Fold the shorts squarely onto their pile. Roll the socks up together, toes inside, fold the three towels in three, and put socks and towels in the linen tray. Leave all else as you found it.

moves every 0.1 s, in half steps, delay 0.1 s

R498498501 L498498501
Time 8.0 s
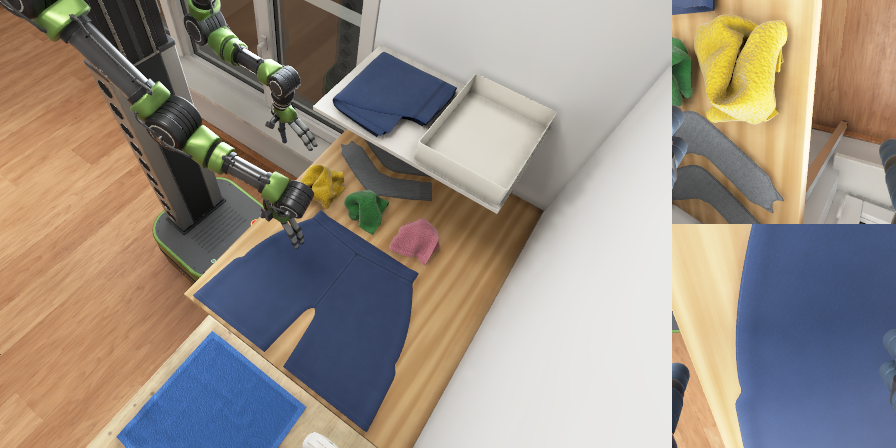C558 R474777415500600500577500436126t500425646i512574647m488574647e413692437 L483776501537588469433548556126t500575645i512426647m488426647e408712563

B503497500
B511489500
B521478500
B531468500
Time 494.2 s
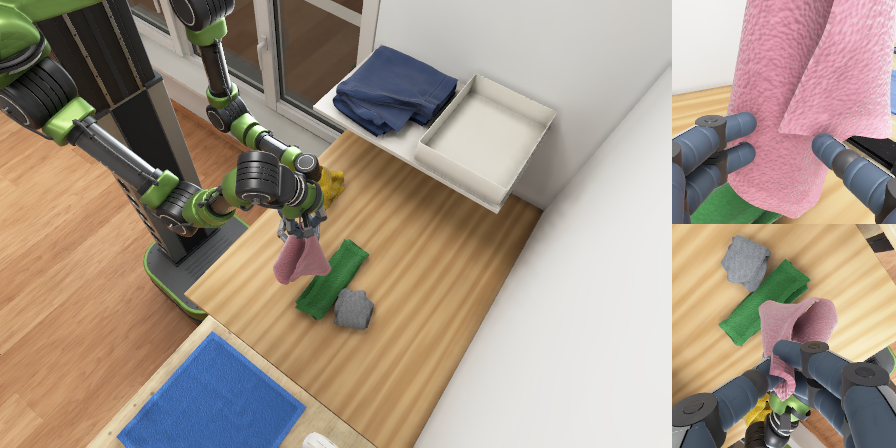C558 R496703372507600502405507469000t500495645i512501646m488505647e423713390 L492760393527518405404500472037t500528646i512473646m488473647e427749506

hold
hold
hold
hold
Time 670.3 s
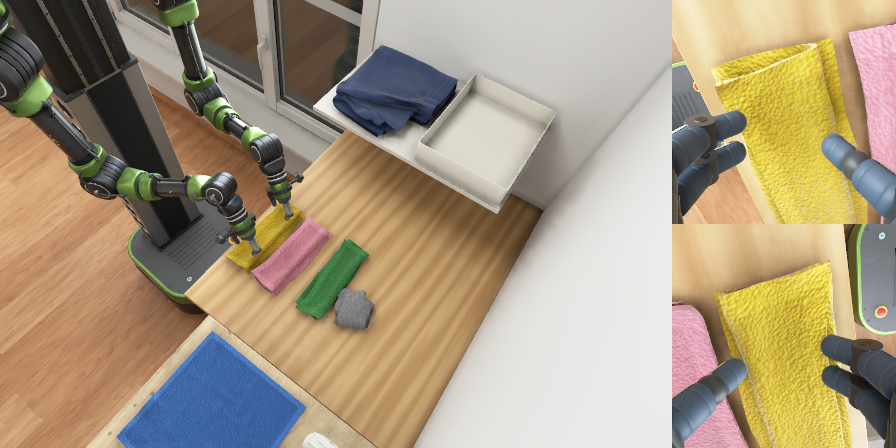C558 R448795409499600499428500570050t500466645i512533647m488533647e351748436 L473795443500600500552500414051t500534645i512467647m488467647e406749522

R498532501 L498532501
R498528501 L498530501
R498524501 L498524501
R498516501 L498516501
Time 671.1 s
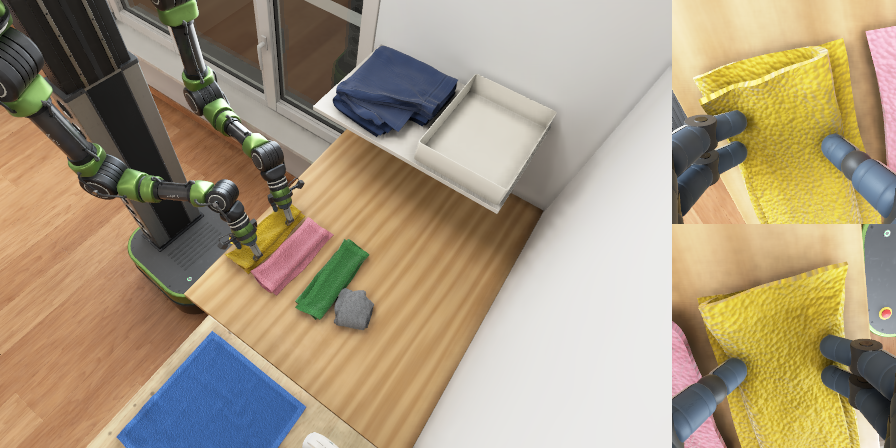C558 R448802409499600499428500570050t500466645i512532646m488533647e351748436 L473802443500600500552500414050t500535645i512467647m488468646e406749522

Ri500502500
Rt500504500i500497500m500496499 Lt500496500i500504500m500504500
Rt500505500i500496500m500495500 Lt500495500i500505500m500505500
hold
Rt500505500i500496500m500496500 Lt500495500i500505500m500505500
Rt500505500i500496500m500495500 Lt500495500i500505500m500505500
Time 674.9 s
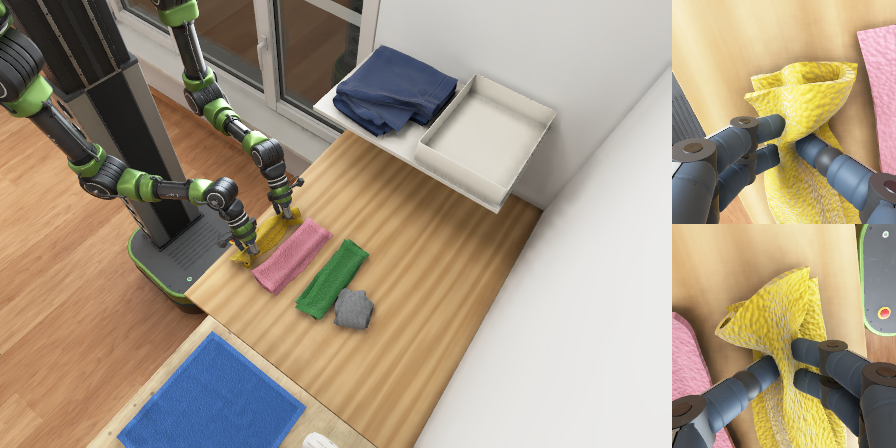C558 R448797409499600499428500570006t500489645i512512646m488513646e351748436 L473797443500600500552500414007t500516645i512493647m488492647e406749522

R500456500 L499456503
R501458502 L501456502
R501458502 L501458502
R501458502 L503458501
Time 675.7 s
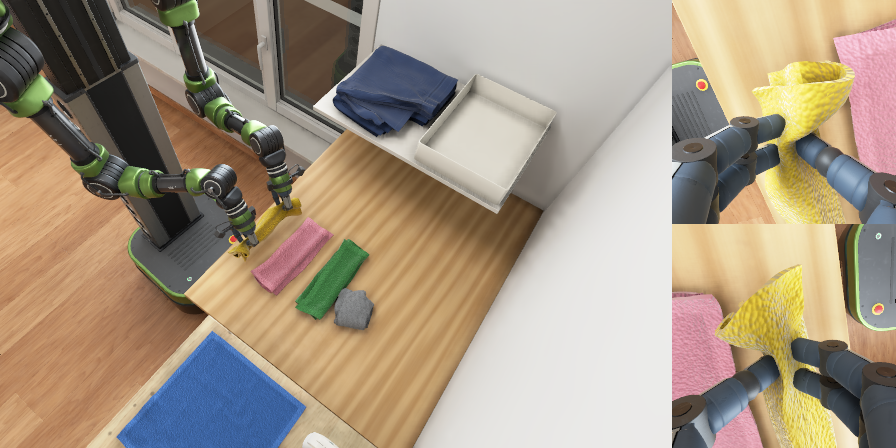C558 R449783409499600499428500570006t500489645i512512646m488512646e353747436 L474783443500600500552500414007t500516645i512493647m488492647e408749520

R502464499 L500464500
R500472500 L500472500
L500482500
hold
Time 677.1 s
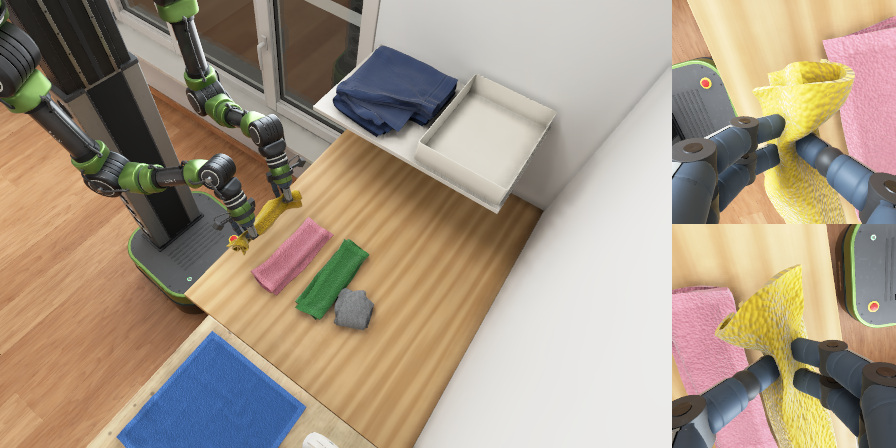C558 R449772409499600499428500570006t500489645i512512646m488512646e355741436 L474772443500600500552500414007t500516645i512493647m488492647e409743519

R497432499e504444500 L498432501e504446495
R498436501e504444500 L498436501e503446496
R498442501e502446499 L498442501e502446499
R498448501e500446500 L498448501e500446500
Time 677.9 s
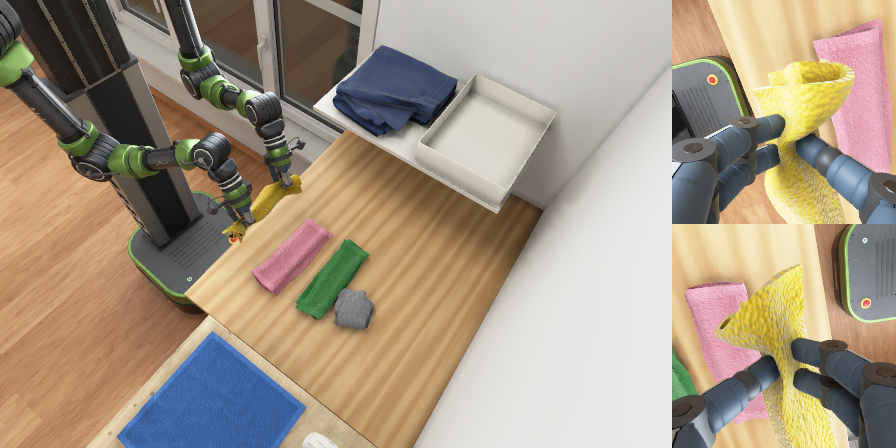C558 R449753409499600499428500570006t500489645i512512646m488512646e356723436 L474753443500600500552500414007t500516645i512493647m488492647e410725518

R497444499e502446499 L498444501e500446500
R497446499e502446499 L498446501e500446500
R498446501e502446499 L498446501e500446500
R498446501e502446499 L498446501e500446500
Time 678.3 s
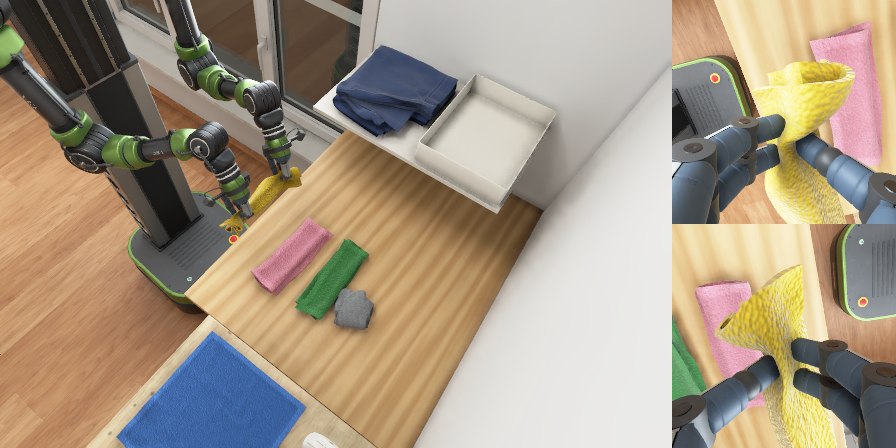C558 R449744409499600499428500570006t500489645i512512646m488512646e356714436 L474744443500600500552500414007t500516645i512493647m488492647e410716518

R498450501e500446500 L498448501e500446500
R498458501e498448501 L498458501e497448504
R498474501e498462501 L497474502e497462504
hold
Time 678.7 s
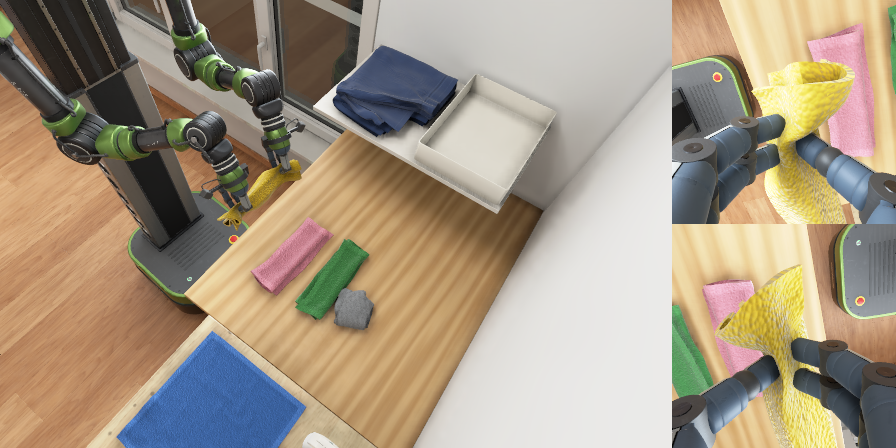C558 R450737409499600499428500570006t500489645i512512646m488512646e355705436 L474736443500600500552500414007t500516645i512493647m488492647e409708519

hold
L498496501
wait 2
R496496500
hold
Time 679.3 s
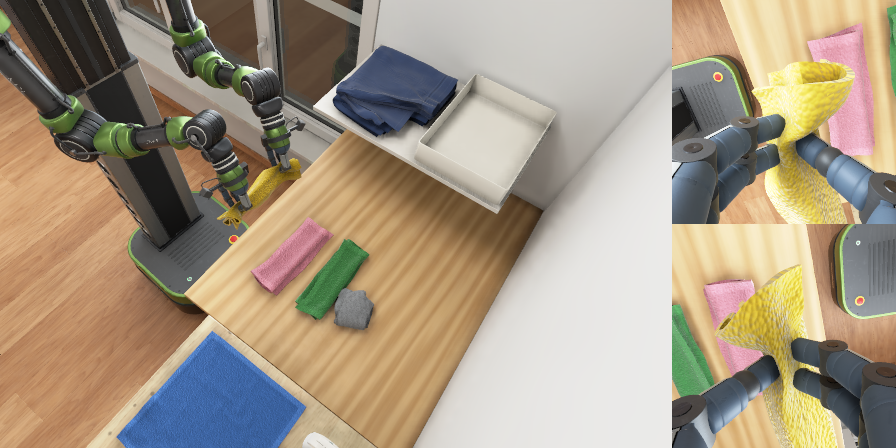C558 R450736409499600499428500570006t500489645i512512646m488512646e355705436 L474736443500600500552500414007t500516645i512493647m488492647e409707519

hold
hold
hold
hold
hold
R498498501
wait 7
R508490498 L508490498500502500500
R518480495500502500500 L521478493
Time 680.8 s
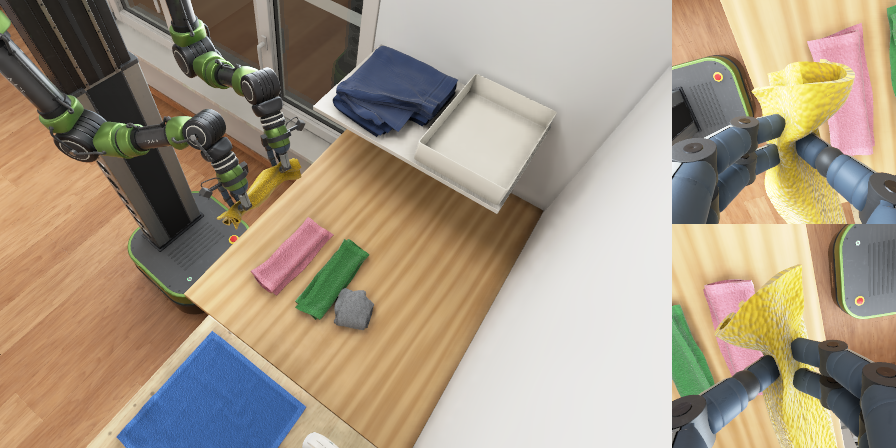C558 R449736409499600499428500570006t500489645i512512646m488512646e356705436 L474736443500600500552500414007t500516645i512493647m488492647e409707519

R533464489500504500500 L538464486499504498500
R544454485500506500500 L549452482499504498500
R552446482 L556446478500506500500
R555444483500506500500 L559444478
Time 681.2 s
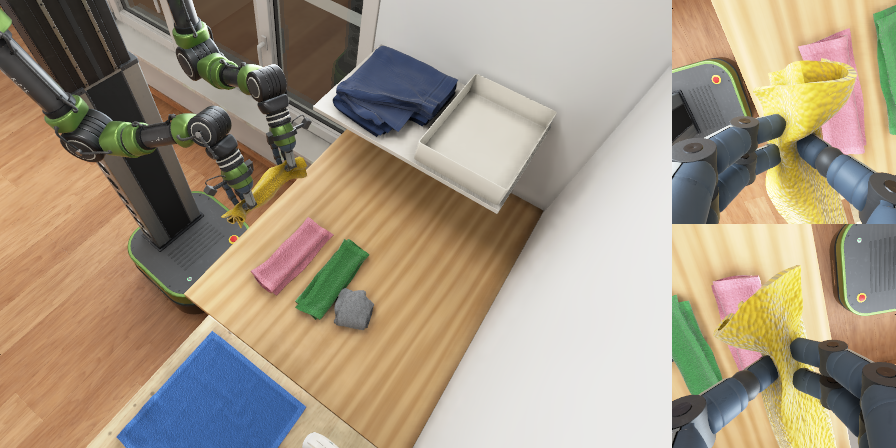C558 R455730407499600499430500571006t500489645i512512646m488512646e364702434 L481730441501600500550499413007t500516645i512493647m488492647e416706512

R555442483 L561442477500506500500
R553442484499506498500 L559442478
R553442484 L559442478502506499500
R555442483499506498500 L559442478
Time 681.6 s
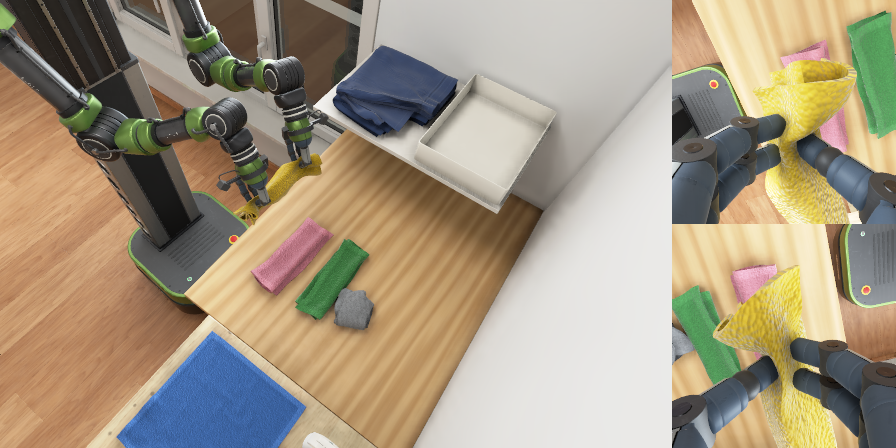C558 R465721404499600499432500573006t500489645i512512646m488512646e376697432 L491721437500600500547500412006t500516645i512493647m488492647e426702504

R554442481500506500500 L560440476500506500500
R554442481500506500500 L561442477
R554442481500506500500 L561442477499506498500
R555442483 L559442478499506498500
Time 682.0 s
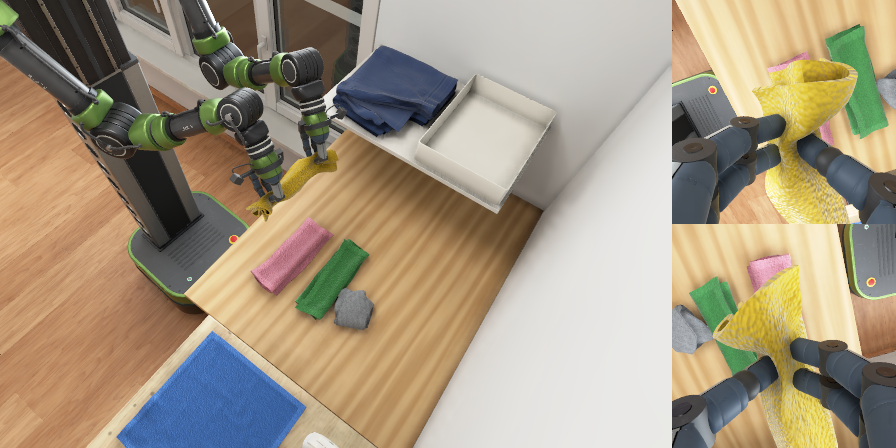C558 R475712401499600499434500575006t500489645i512512646m488512646e387690429 L502712433500600500545500410006t500516645i512493647m488492647e437697497

R553442484499506498500 L558440477499506498500
R553442484499506498500 L558440477
R552442482499506498500 L558440477500506500500
R554442481500506500500 L559442478
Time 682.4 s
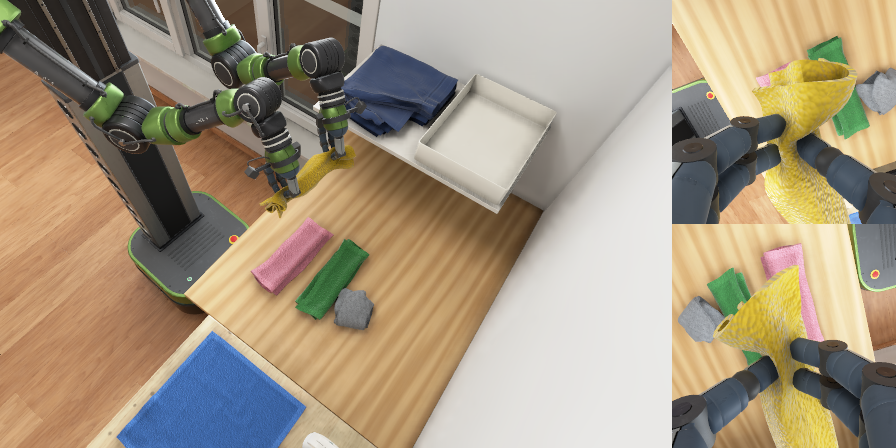C558 R484703398499600499437500577006t500489645i512512646m488512646e397682427 L512702429500600500542500409006t500516645i512493647m488492647e447690491

R554442481 L559442478500506500500
R554442481500506500500 L560442476499506498500
R552442482 L560440476499506498500
R550444483499506498500 L556442478
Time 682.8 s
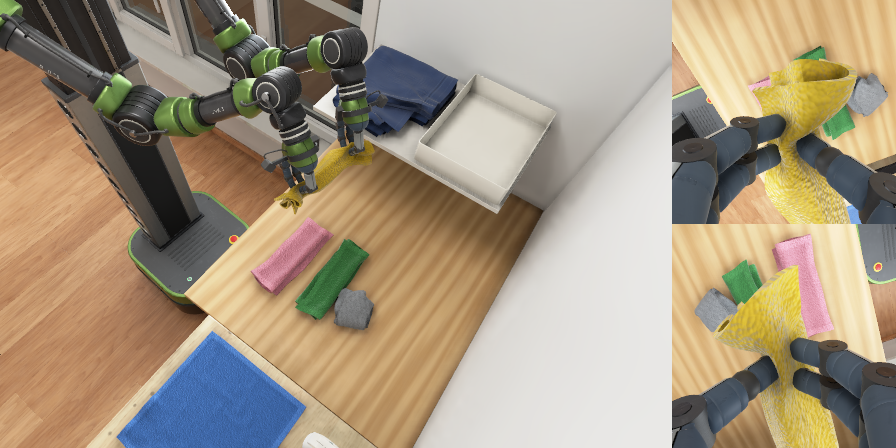C558 R494693395499600499439500579006t500489645i512512646m488512646e407671425 L523693426500600500539500408006t500516645i512493647m488492647e457680485

R542450485 L548450483500504500500
R533460489499504498500 L535460485
R517476493 L520474491
R505488497 L507486496499502498500
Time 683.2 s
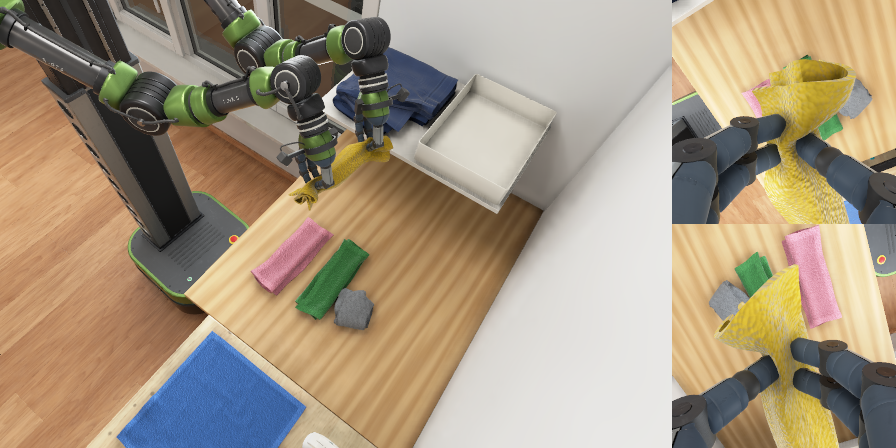C558 R502686393499600499441500581006t500489645i512512646m488512646e413662424 L532685423500600500537500407006t500516645i512493647m488492647e464672482

L499494498
hold
R496496500
hold
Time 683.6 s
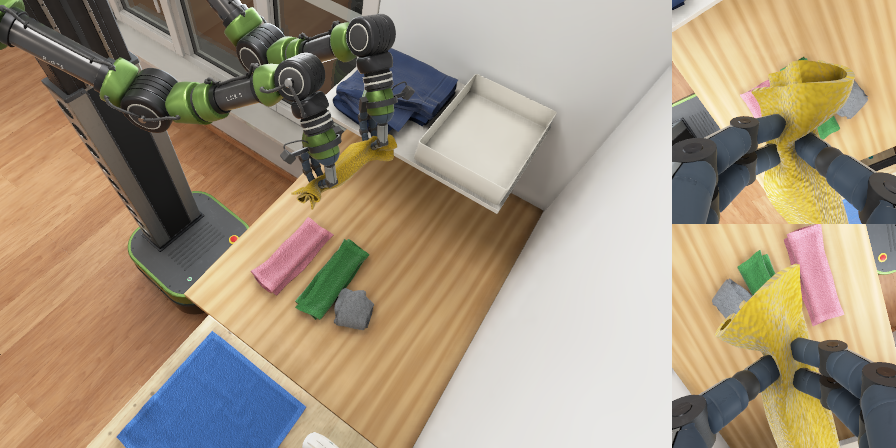C558 R502685393499600499441501581006t500489645i512512646m488512646e413662424 L532684422501600500536500407006t500516645i512493647m488492647e464672482

hold
hold
L495498498
hold
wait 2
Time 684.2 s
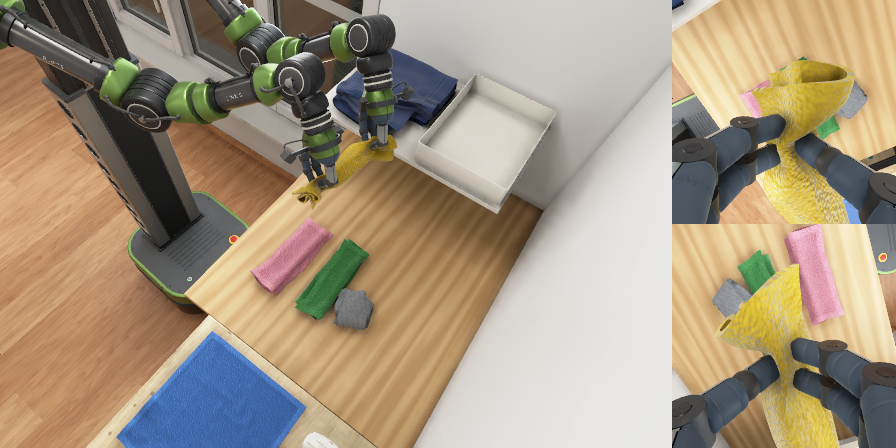C558 R502685393499600499441501581006t500489645i512512646m488512646e413662424 L532684422501600500536500407006t500516645i512493647m488492647e464672482

hold
B504505502
B510513505
B517522509
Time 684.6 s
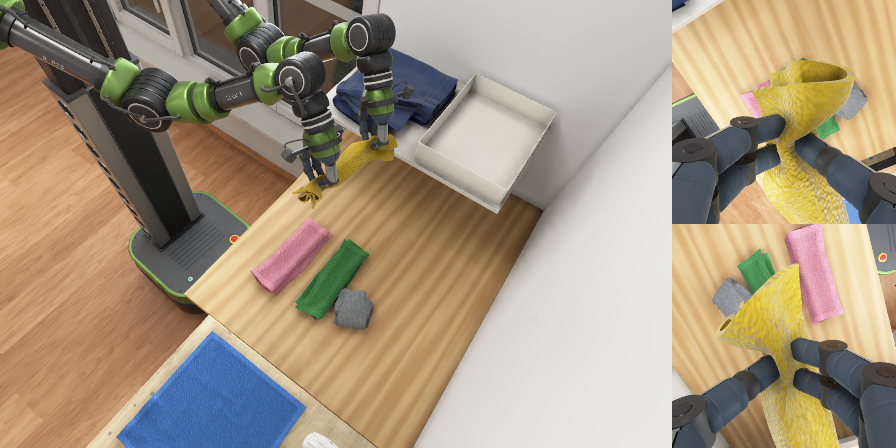C558 R505684394500600499441501580006t500489645i512512646m488512646e417661425 L534684423501600500537500407006t500516645i512493647m488492647e467672483

B524530512
B530538515
B534544518
B536548520
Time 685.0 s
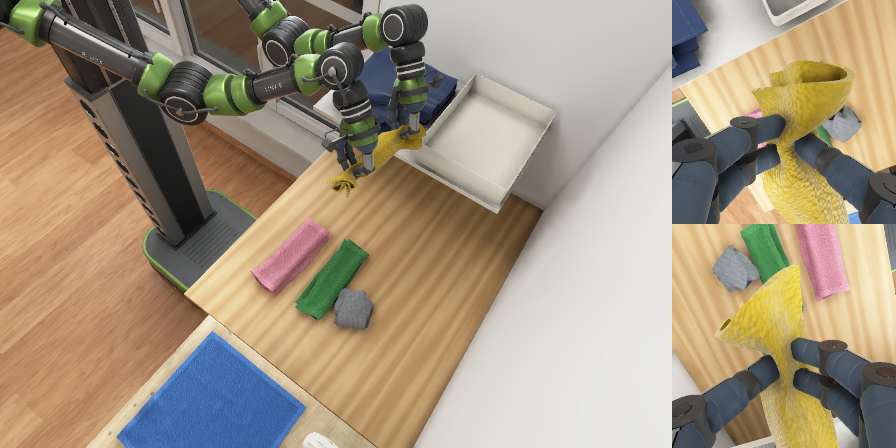C558 R530685405499600499437500578006t500489645i512512646m488512646e440661432 L558685436501600500541500409006t500516645i512493647m488492647e487672493

B538551520
L491494504500500500500 B539552520
B538550521
B536547520
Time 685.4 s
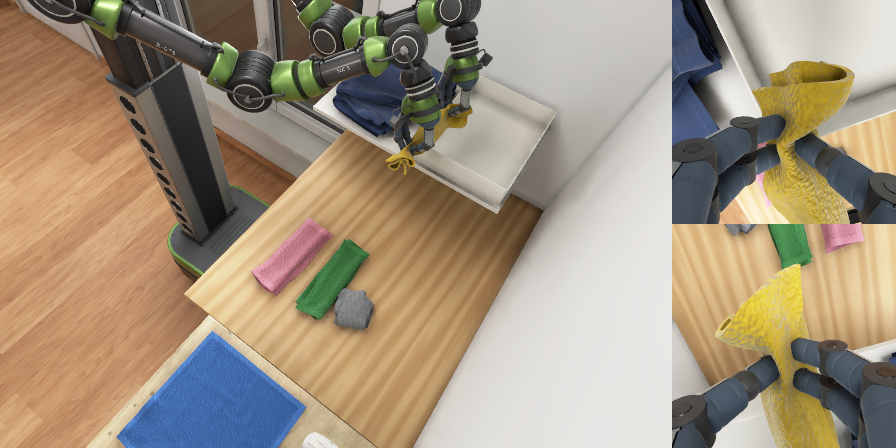C558 R563685424499600499432501574006t500489645i512512646m488512646e470662445 L589684457500600500547500412006t500516645i512493647m488492647e514672508

B533544518
B530539516
R490496497502500499500 B525531513
B518523509
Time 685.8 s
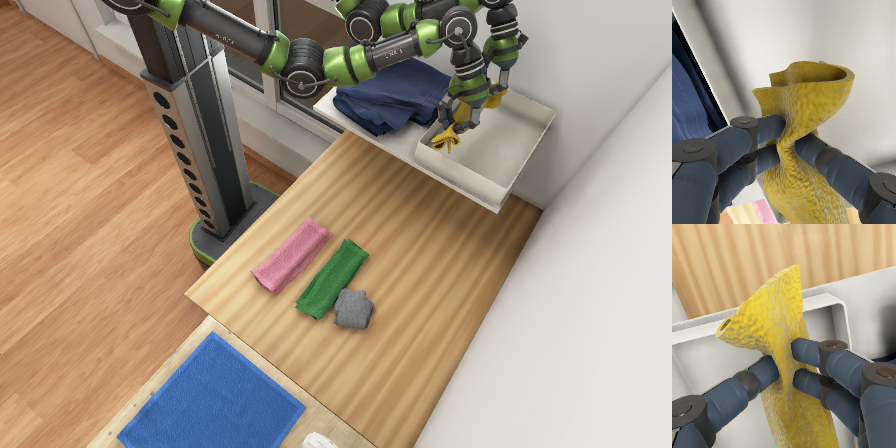C558 R588685440499600499429500570006t500489645i512512646m488512646e494662455 L613685474500600500551500414006t500516645i512493647m488492647e535672521

B511515506
hold
hold
hold
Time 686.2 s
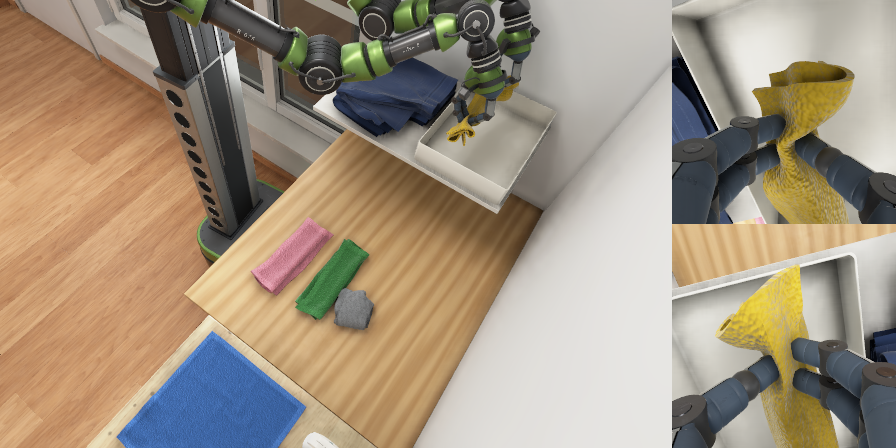C558 R592685443499600499428500569006t500489645i512512646m488512646e498662458 L617684477500600500552500415006t500516645i512493647m488492647e539672524

hold
hold
hold
hold
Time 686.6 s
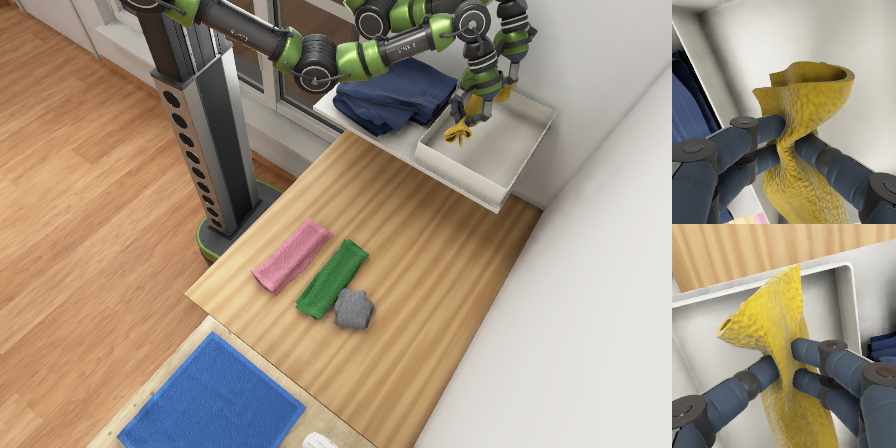C558 R592685443499600499428500570006t500489645i512512646m488512646e499661458 L617685477500600500552500415006t500516645i512493647m488492647e539672524

hold
hold
hold
hold
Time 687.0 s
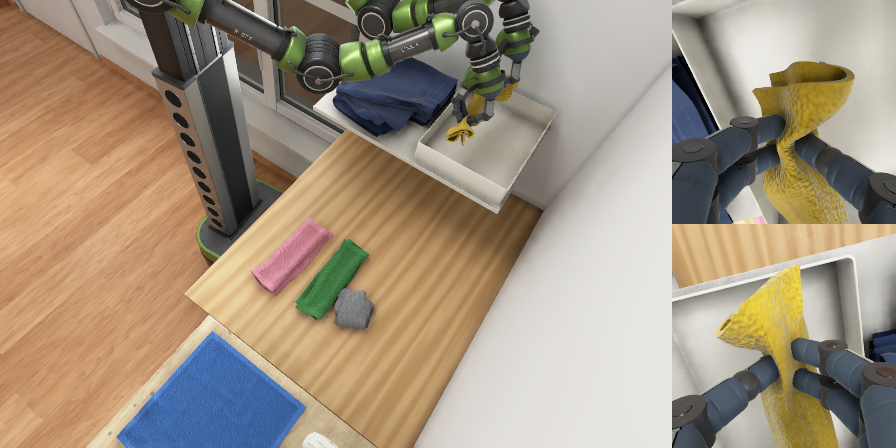C558 R592685443500600499428500569006t500489645i512512646m488512646e499662458 L617684477500600500552500415006t500516645i512493647m488492647e539672524

hold
hold
hold
hold
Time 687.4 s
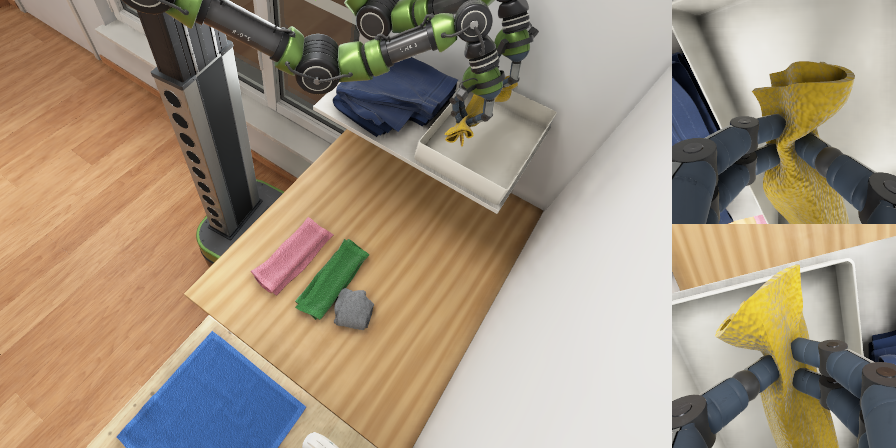C558 R592685443499600499428500570006t500489645i512512646m488512646e499661458 L617685477500600500552500415006t500516645i512493647m488492647e539672524

hold
hold
hold
hold
